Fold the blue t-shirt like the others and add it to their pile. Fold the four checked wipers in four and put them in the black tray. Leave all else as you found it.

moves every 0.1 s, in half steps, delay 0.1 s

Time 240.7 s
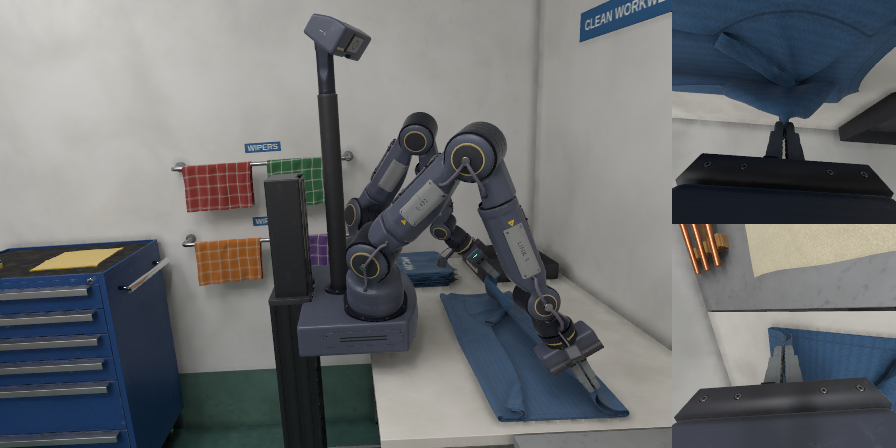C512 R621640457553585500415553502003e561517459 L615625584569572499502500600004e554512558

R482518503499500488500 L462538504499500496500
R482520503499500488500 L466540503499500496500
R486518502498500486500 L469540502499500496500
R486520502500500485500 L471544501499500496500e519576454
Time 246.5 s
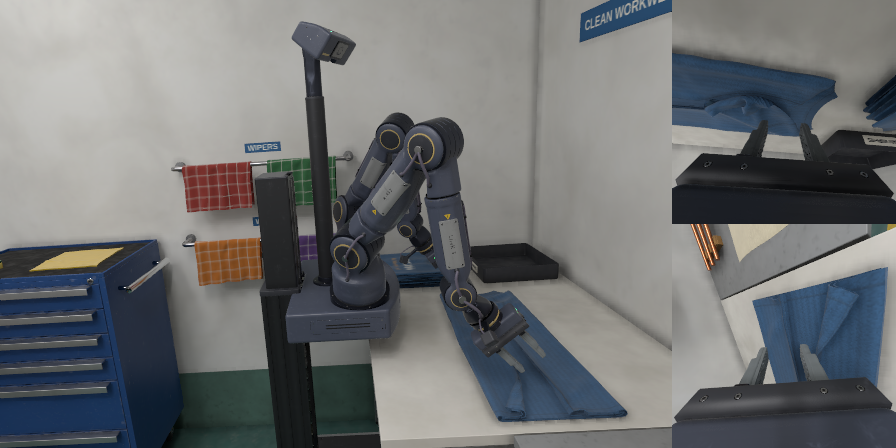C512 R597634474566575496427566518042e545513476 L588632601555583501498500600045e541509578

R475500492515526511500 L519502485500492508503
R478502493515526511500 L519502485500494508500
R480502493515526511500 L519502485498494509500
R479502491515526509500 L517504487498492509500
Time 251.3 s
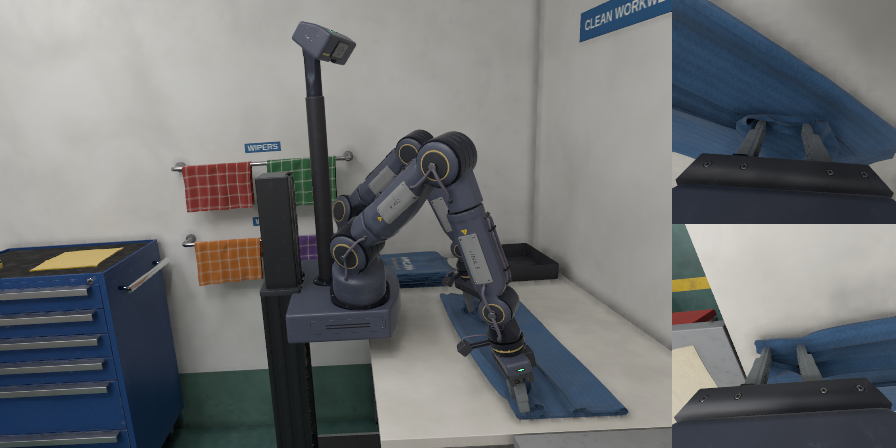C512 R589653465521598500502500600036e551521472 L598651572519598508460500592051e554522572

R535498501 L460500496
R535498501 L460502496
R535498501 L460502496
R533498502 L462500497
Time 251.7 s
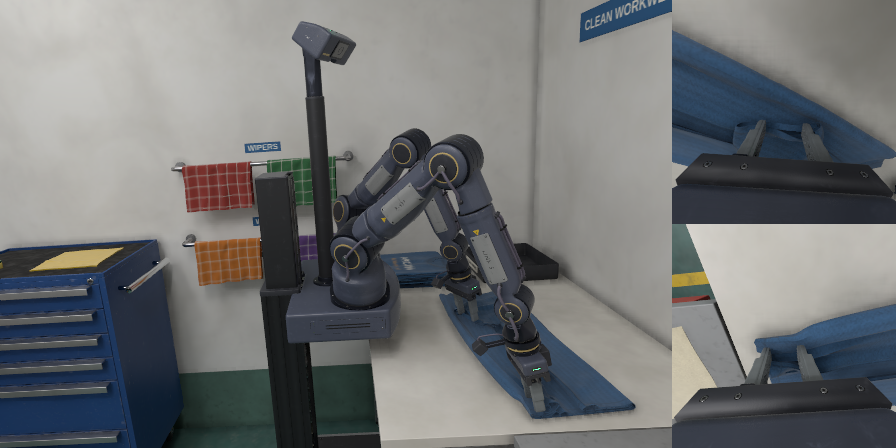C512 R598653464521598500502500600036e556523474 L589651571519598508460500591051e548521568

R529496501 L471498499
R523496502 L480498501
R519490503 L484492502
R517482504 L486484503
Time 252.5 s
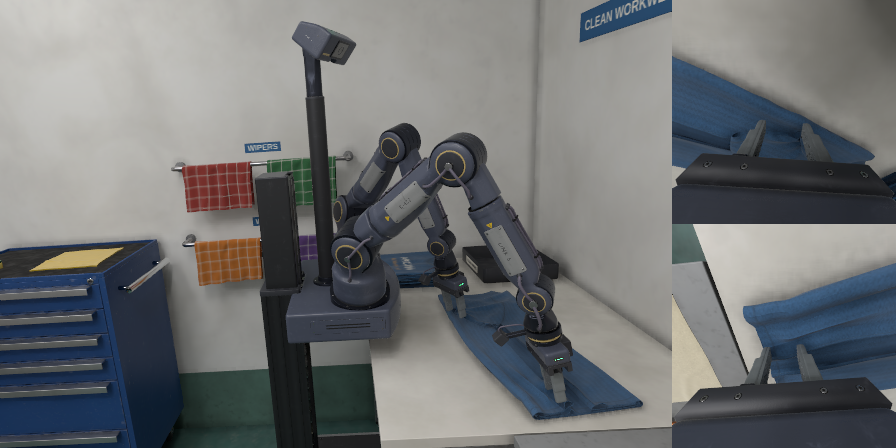C512 R607646466521598500502500600036e557520479 L581646571519598508460500591051e541514570

R502462510 L496468509
L497484505
hold
hold
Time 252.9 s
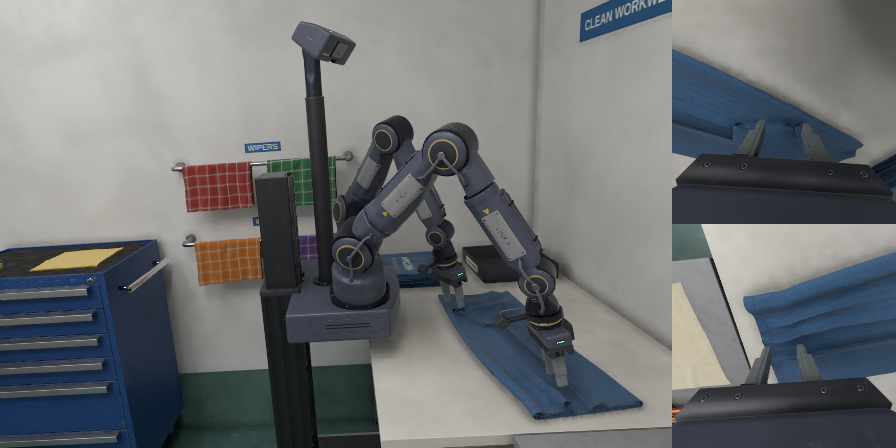C512 R608640467521598499502500600036e555517481 L581640572519598508460500592051e538511573

hold
R476504496501500510500 L499498502
R454510491501500518500
R448518491500500523500
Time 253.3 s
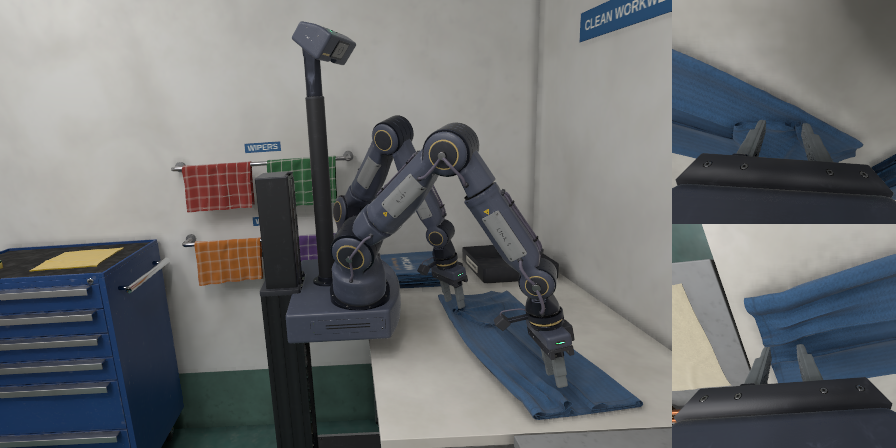C512 R605641466516599500502500600036e556517481 L581640572519598508460500591051e538511573

R455522493499500521500
R466526496501500518500
R473530499502500514500
R482538501
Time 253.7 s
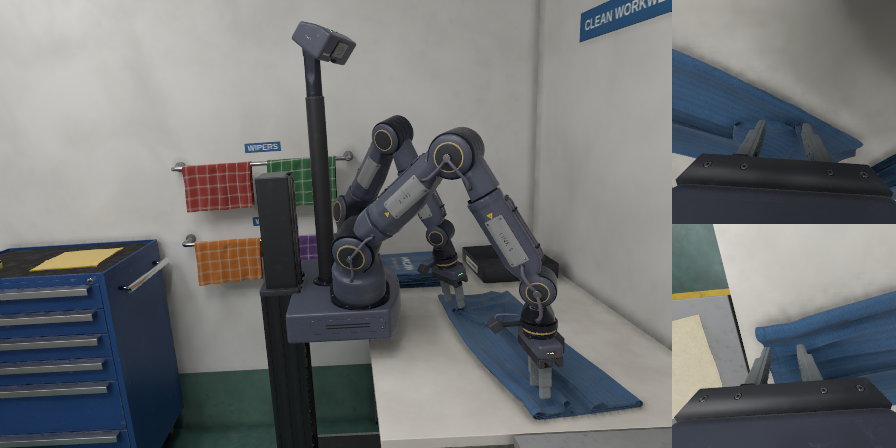C512 R596647464502600500502500600036e560521481 L581640572519598508460500591051e538511573

R486540502
R480524501
R473508501
R469498500
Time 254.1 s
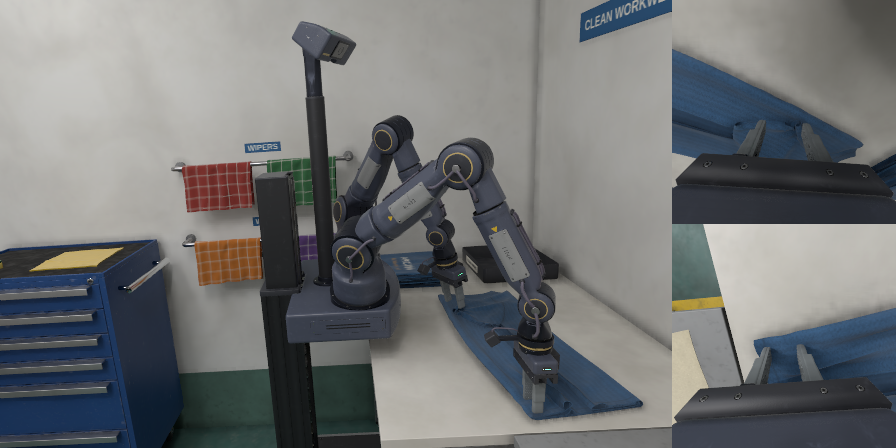C512 R593654464500600501502499600036e562524479 L581640572519598508460500591051e538511573

R467498500
R469498500
R469498500
R469498500
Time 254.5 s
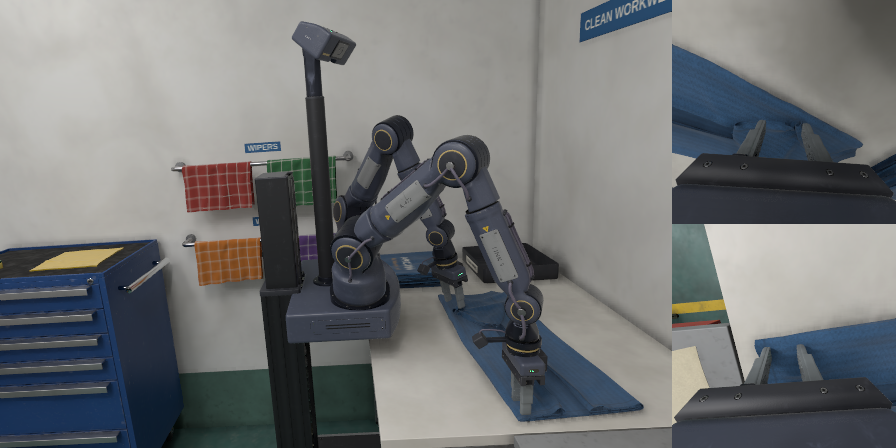C512 R586654464500600500502500600036e559522478 L581640572519598508460500591051e538511573

R469498500
R469498500
R469498500
R469498500
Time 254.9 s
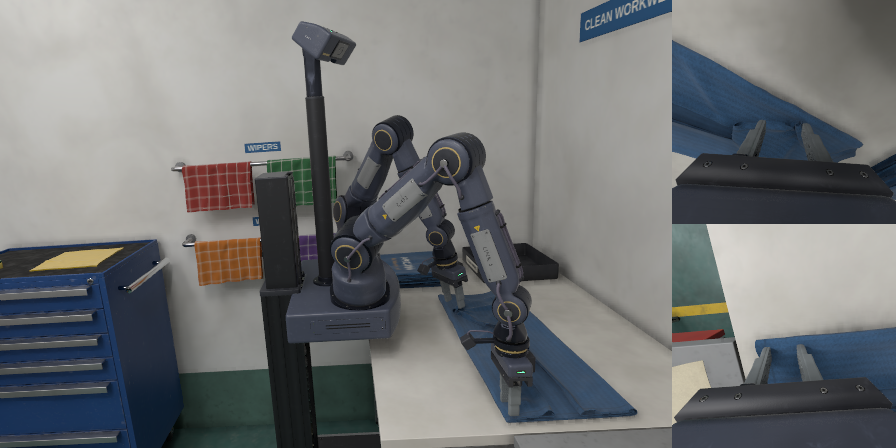C512 R581653463500600500502500600036e557521477 L581640572519598508460500591051e538511573

R471496501
R482480503
R492462502
R497454503
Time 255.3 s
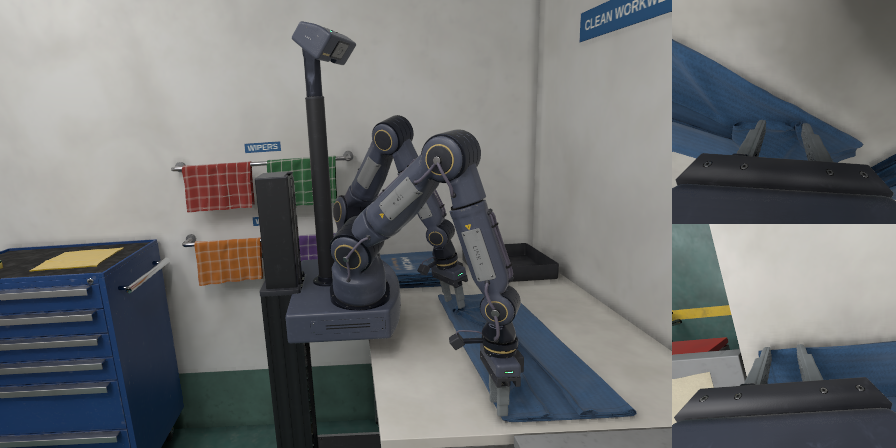C512 R575651463500600500502500600036e552517477 L581640572519598508460500591051e538511573

R499454504
R499454504
R499456502
R499472502
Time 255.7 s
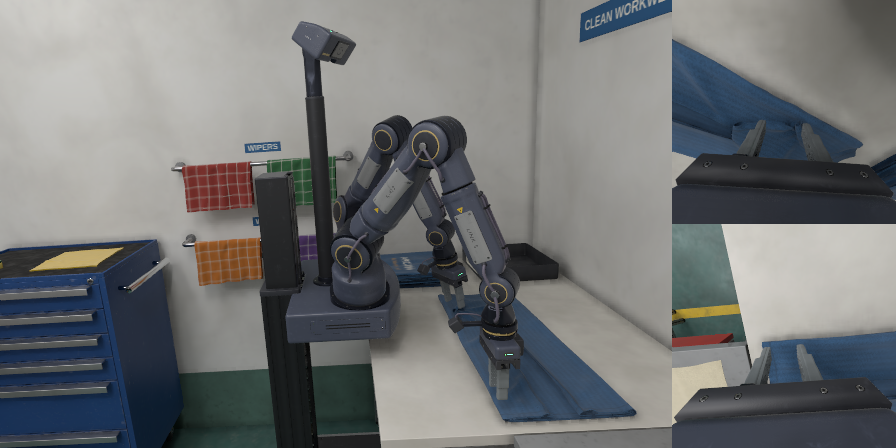C512 R575641464500600500502500600036e546511480 L581640572519598508460500591051e538511573

hold
hold
hold
hold
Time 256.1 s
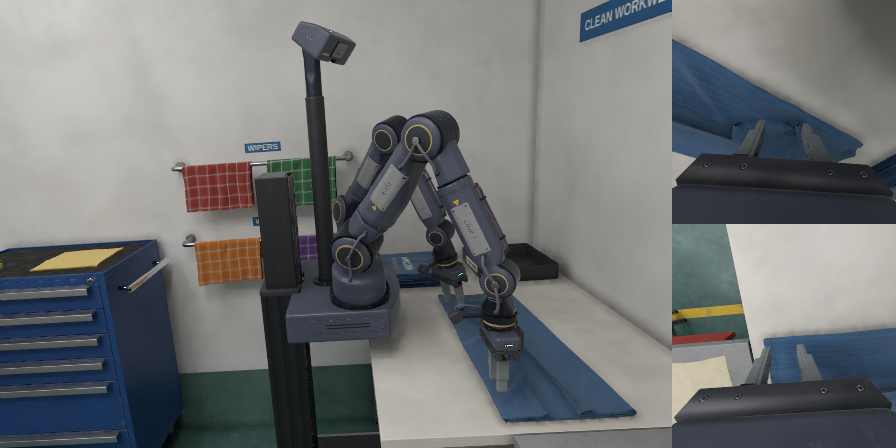C512 R575639463500600500502500600036e545510481 L581640572519598508460500591051e538511573

hold
R525490535500498498500 L497494513500502500500
R550482568499498496500 L494490524500504500500
R561480583499500494500 L495488530498506500500
R559482584499502494503 L493490529499508502500
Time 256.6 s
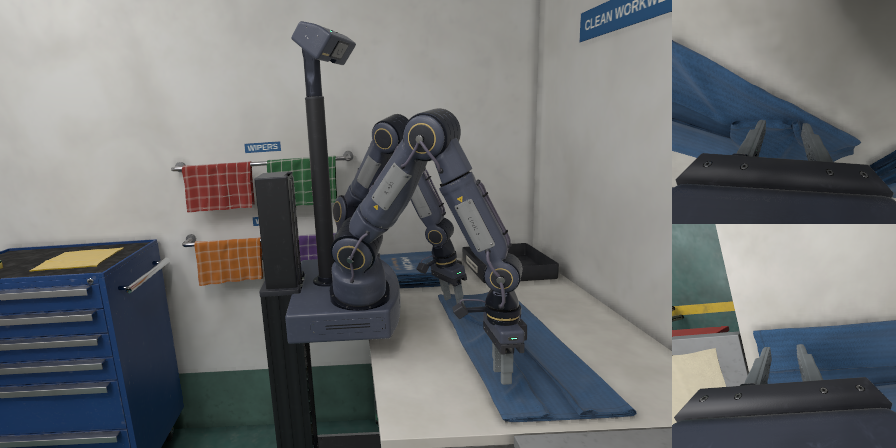C512 R582637472502600500501500600036e549508487 L581639575519598508461500592051e539509576

R557484584500500494500 L494490526500506502500
R556484581 L494492526500506500500
R554486581501500496500e527498555 L494492526498506500500
R552488584500500494500e525498558 L495494528498506500500
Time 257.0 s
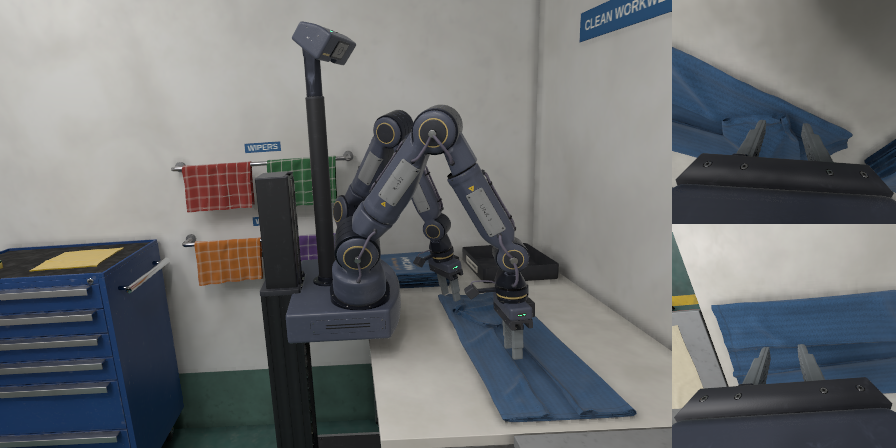C512 R595634490505600500501500600039e554507498 L580637580519598506466500594051e541506582

R549490585500500494500e524500554 L497494528500506500500
R549490585500500494500e522502554 L497494528500506500500
R544492582499500494500e520506553 L499494527498506500500
R544492584499500494503e520508553 L497496528498508500500
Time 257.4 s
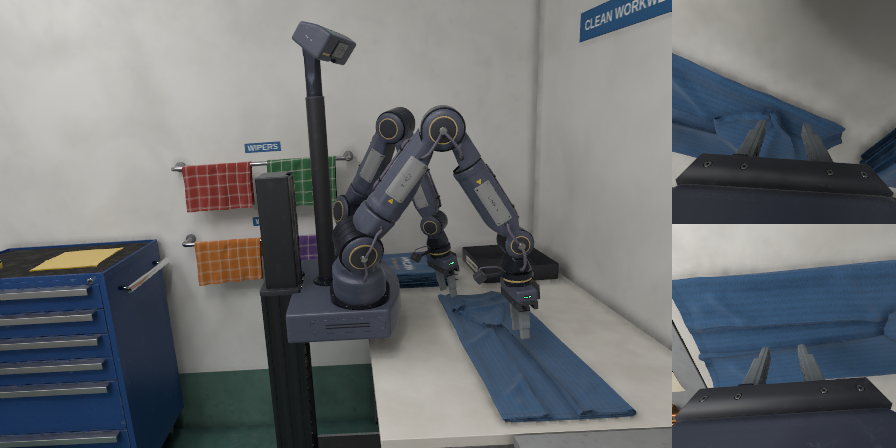C512 R606632508509600500502500600039e559507510 L579636586518598504470501596051e543504588

R542494584500500494500e518508555 L496496526500508500500
R540494585 L496496526500506500500
R536496584500500494500 L499498527500504500500
R535496586500500494500 L499498527500506500497
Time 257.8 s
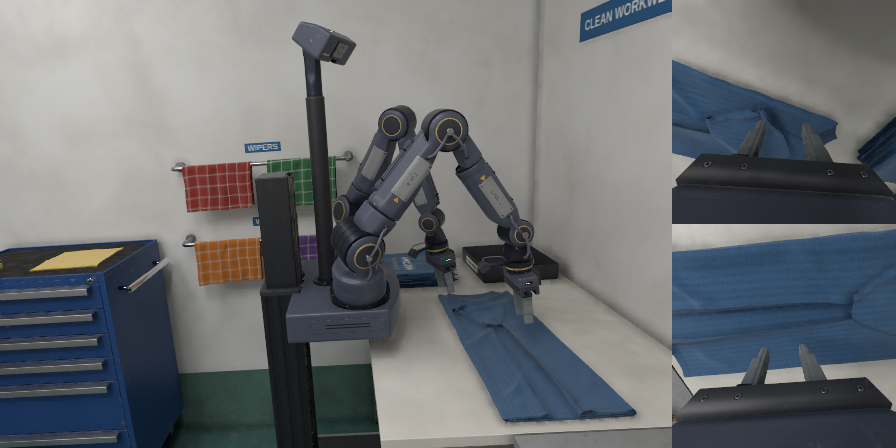C512 R615631526513599499502500600042e562509523 L579636591518598503475502597051e545503593

R533498587500500494500 L497498528499506502500
R531498587500500494500 L499498527498506500500
R528498586 L499500527500508500500
R526498584501500496503 L498498525500508500500
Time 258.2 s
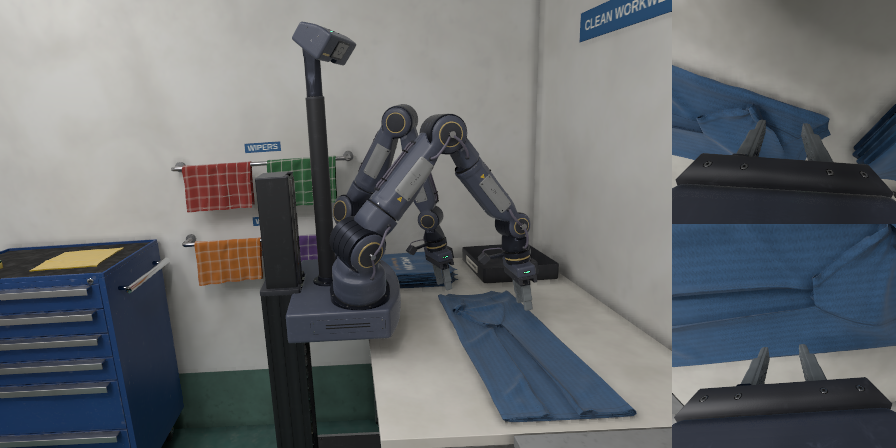C512 R622631545517599499502500600042e564513536 L579636597518598501480502598048e548502600

R521498583500500494500 L498498525498506500500
R518498584499500494500 L498500525498506500500
R518502586499500494500 L500502525500506500500
R516506587 L500504525500506502500
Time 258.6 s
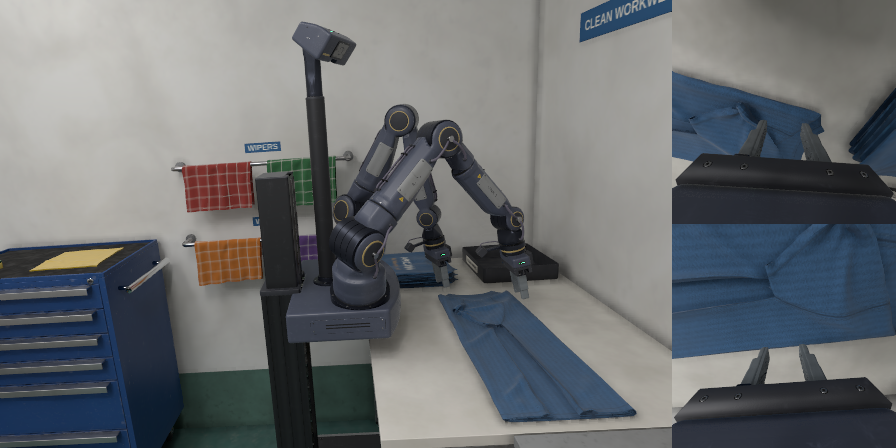C512 R627631563520598499502501600045e564517549 L579636603517598499485503599048e551502606

R516510587500498498500 L500506525500508502500
R514514585498498499500 L500510525498508500500
R514520585497500497500 L500514525498506500500
R514524585 L502516524500506502497
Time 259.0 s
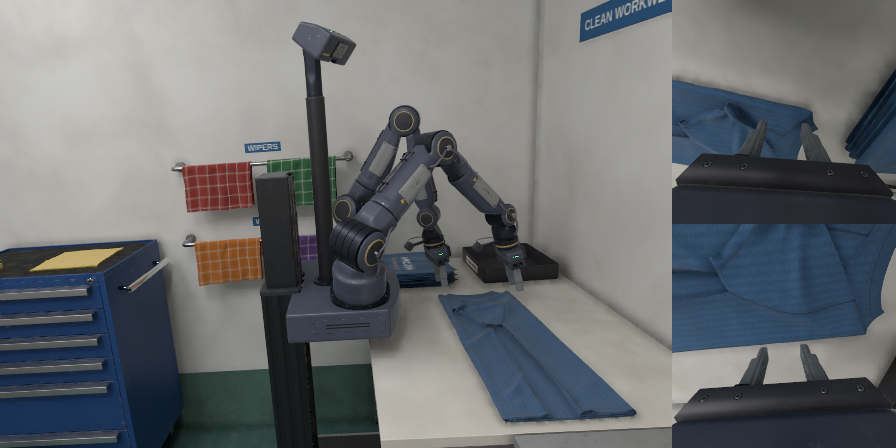C512 R631634582522598497501502600045e564526561 L580638608516599498491504599048e555503613

R512528588499500496500 L502518524500508502497
R510530586497500497500 L504520524498508500500
R508532589 L504522524498508500500
R508534587499500496500 L505524526500508502500
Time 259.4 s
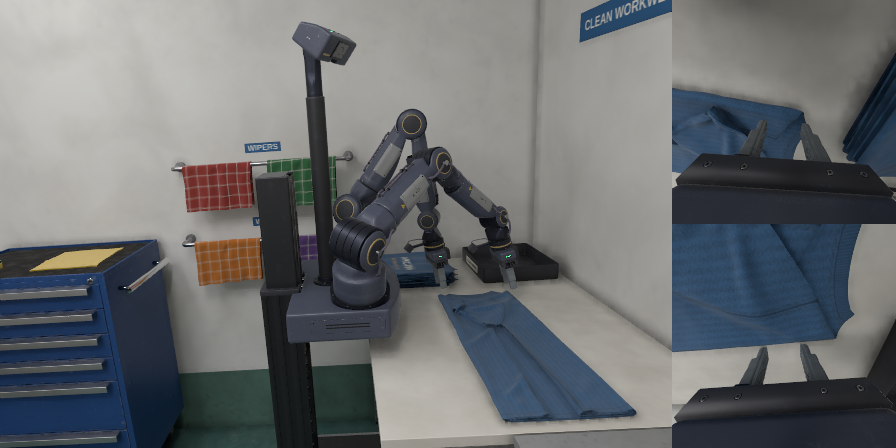C512 R633640601524597495502505600045e564539573 L581642614515599496496505600045e561507620

R505536590 L504526524500508502500
R503532584499498496500 L502522522498506500500
R501520551 L502512514
L501504504500502500500
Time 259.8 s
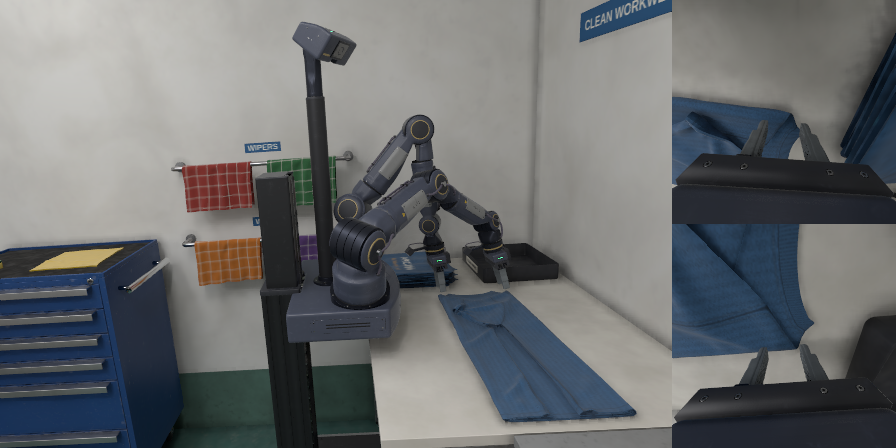C512 R635647618525597494502506600045e564553580 L581647619514599495501505600045e565511624

hold
L497498497
hold
hold
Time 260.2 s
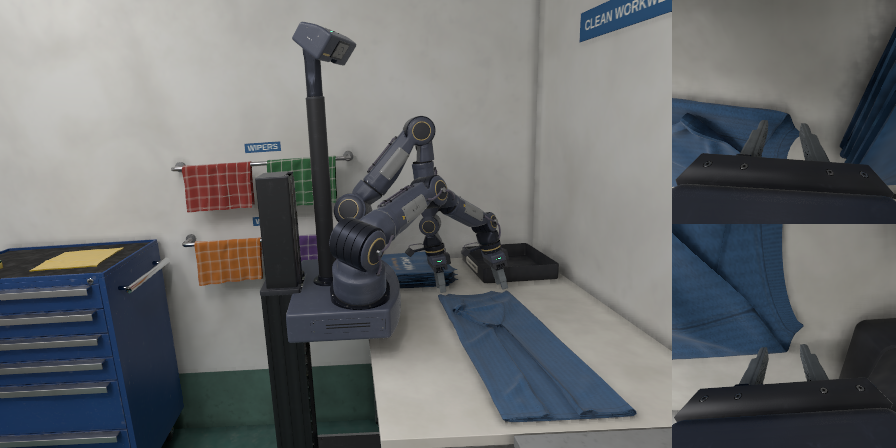C512 R635648620526596494501505600045e564555581 L582647619513599495502505600045e566511625

R500498498
R501498496 L497498497
hold
hold
hold
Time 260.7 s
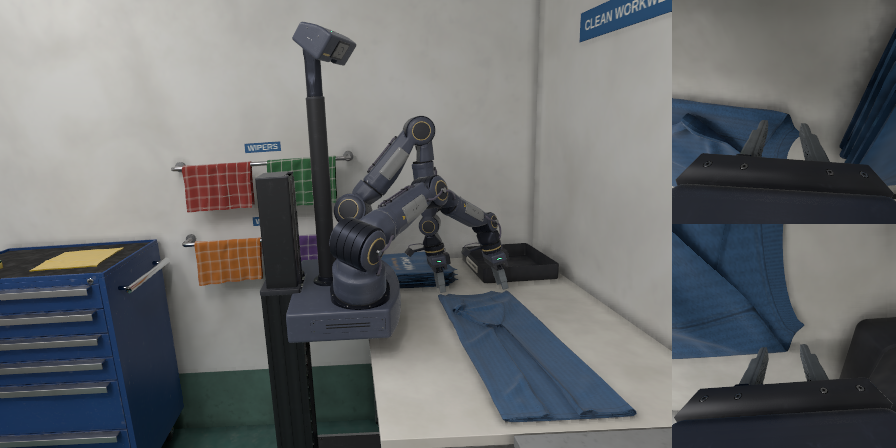C512 R635648620526596494501505600045e564555581 L582647619513599495502505600045e566511625

R499506496 L501510496
R500514492500502500500 L503520495
R500520492 L503522495
R500518492 L501520496
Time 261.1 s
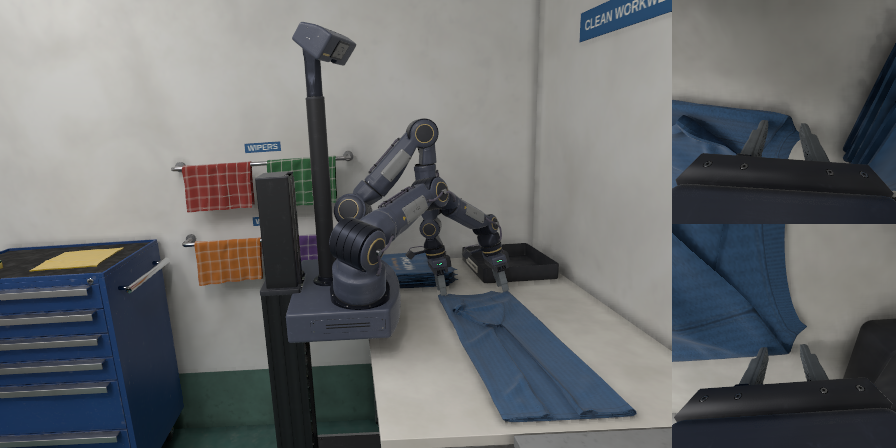C512 R635650619526596494502506600045e565556581 L582650619513599495502505600045e568513624

L500512498
hold
R498498499 L500498498
hold
hold
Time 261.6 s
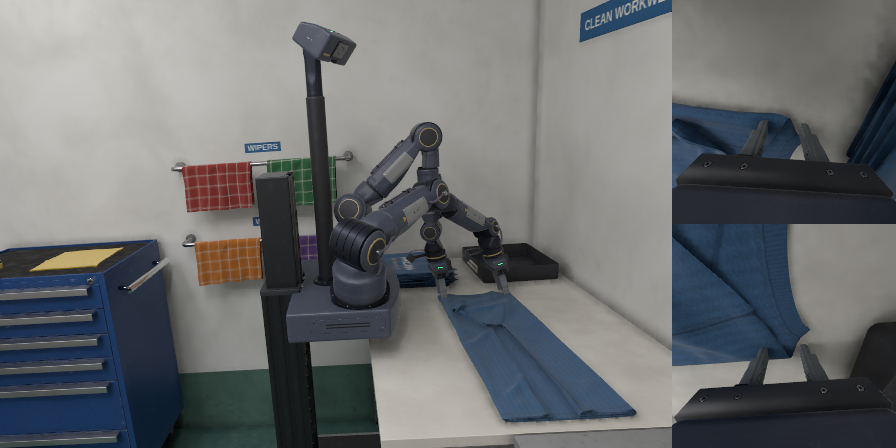C512 R635652618526596494502506600045e565557581 L583653618513599495502505600045e571516623

hold
L498500499
R500502498 L498502499
R500504498
R500506498 L500502498
R500504498 L500504498
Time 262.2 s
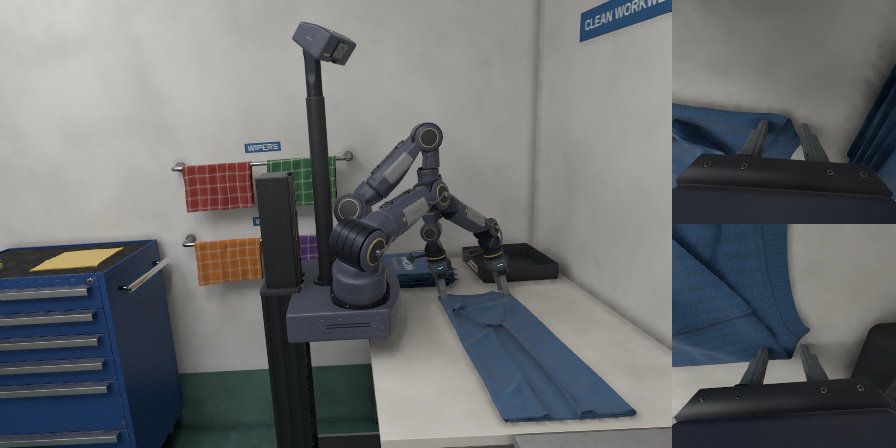C512 R636653618526596494502506600045e565559581 L583653618513599495502505600045e572517623

R500504498 L500504498
R500504498 L500502498
R499506496 L498502499
R501506496 L498502499
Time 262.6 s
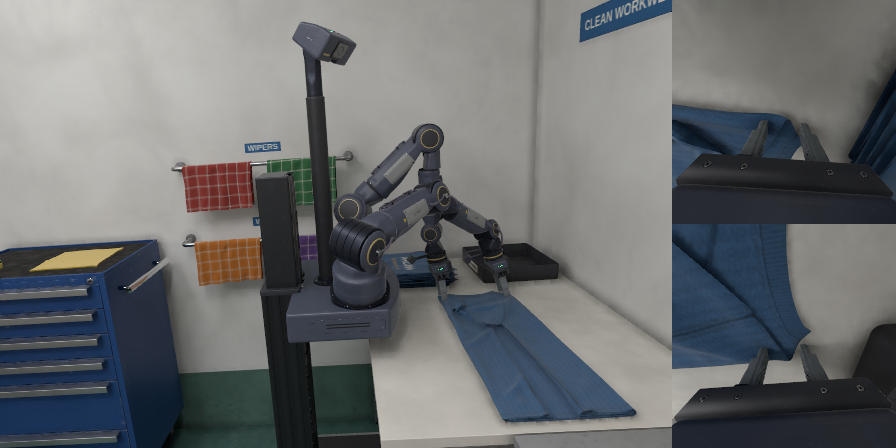C512 R636654618526596494502506600045e566560581 L583654618513599495502505600045e572518622

L500502498
L500502498
hold
R499506496500500500493 L497502497500500500494
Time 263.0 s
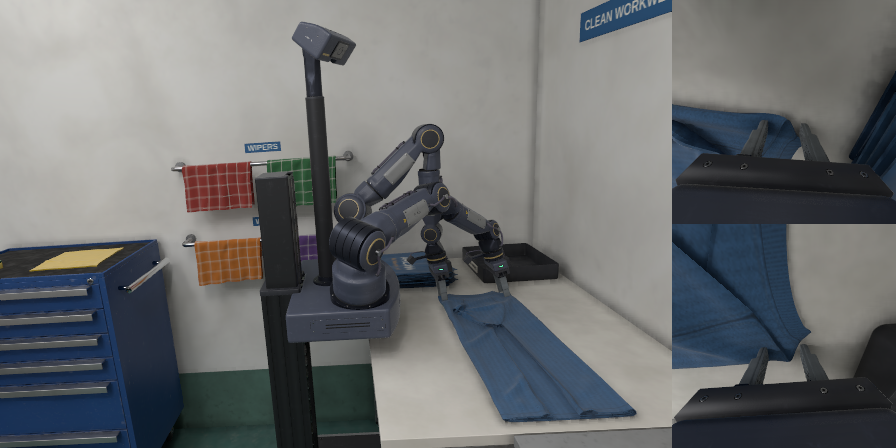C512 R636654618526596494502506600045e566560581 L583654618514599494502505600045e573518623

R499506494 L499502494
R498504492502500500490 L499502494502500500487
R498504490502500500490 L498502492
R498504490502500501490 L498502492502500500487
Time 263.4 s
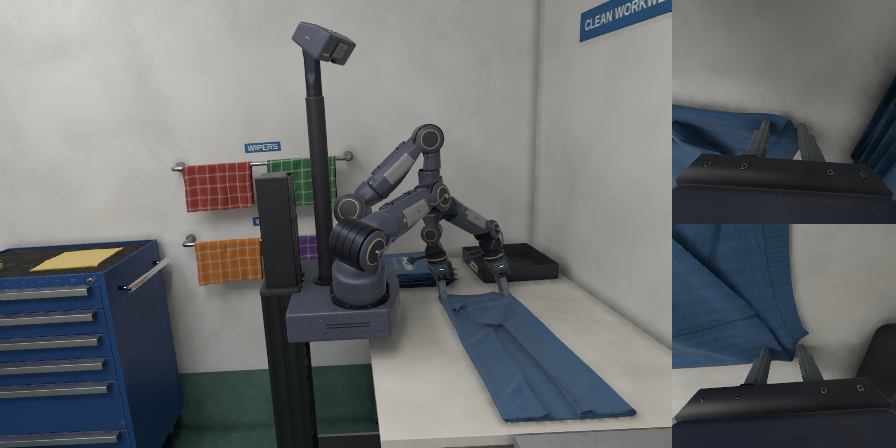C512 R636654617526596494502506600035e566560580 L583654617514599494502505600032e573518622

R498506490 L498502492
R498506492500500500490 L497504495500500500493
R498504490500500500490 L496504493
R496506493500500500494 L496502493500500500494
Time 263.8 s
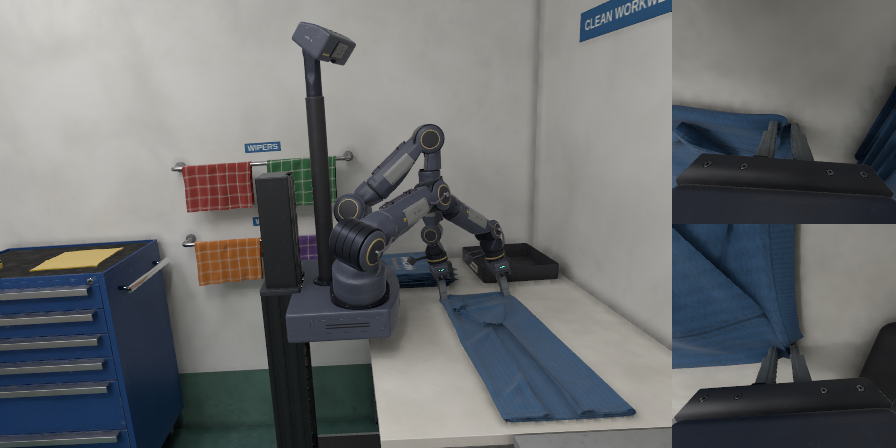C512 R636654616526596494502506600018e566558580 L583654616514599494502506600019e572518620

R496506491 L498502492
R498504490500500500495 L498502492502500500495
R498504490 L498502492
R497504488 L496504493500500500495
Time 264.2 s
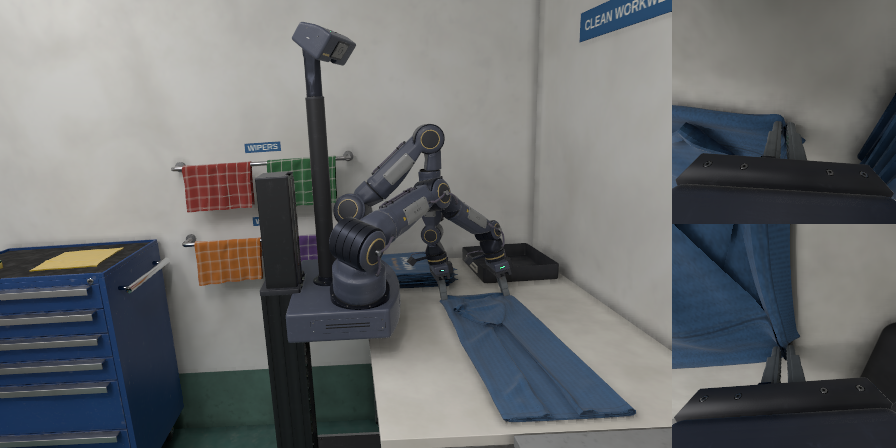C512 R636654615526596494502505600008e566557579 L583654615514599495502505600007e572518618

R498506490 L496504493
R498506492 L496502493
hold
hold
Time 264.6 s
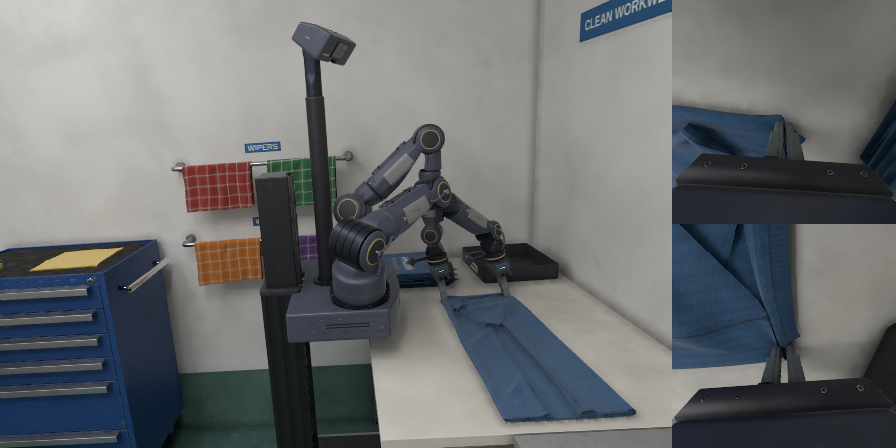C512 R636654614526596494502505600008e566556579 L583654614514599494502506600003e572518618

R497504495
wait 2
R498504500500500500503 L499502502500500502510
R497504505500500500515 L498502509500500502520
R498504507 L499502511
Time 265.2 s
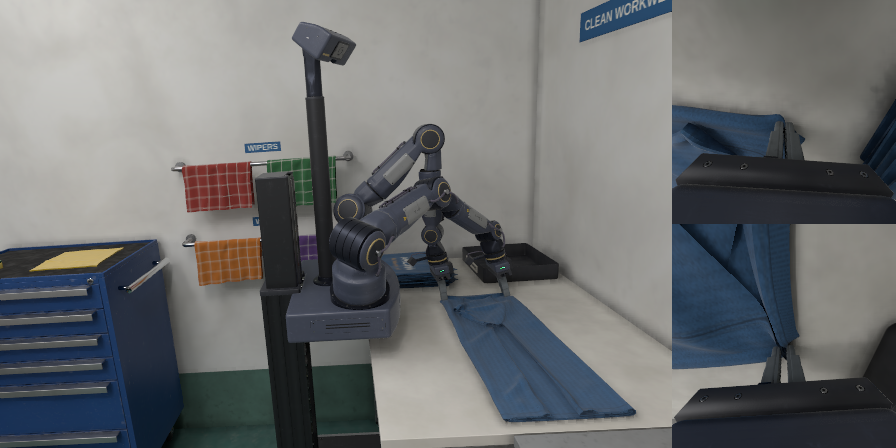C512 R636654614526596494502505600018e566556579 L583654614514599494502506600003e572518619

R498504509500500500516 L497502511502498500531
R498502509 L497502511
R498502507500500500511 L497500511500500500530
R498502509 L499500511
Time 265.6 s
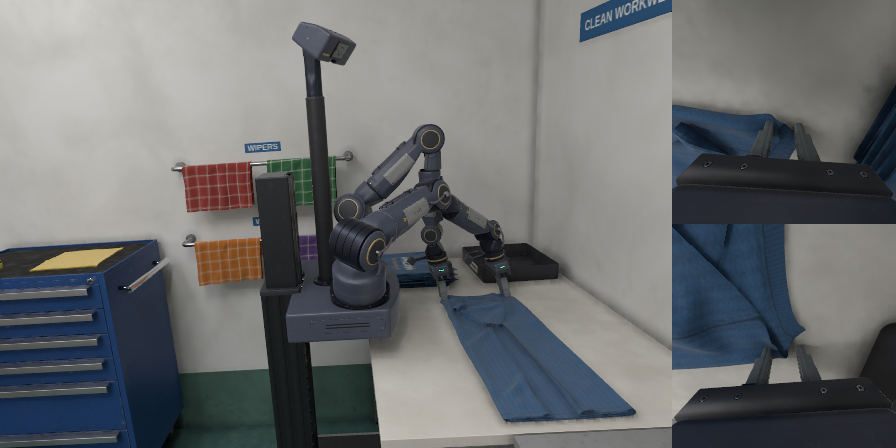C512 R636654617526596494502506600045e566558580 L583654617514599494502505600044e572518621

R498500509 L498500509
L499500504
R496496501 L499496502
R498476499 L498474500
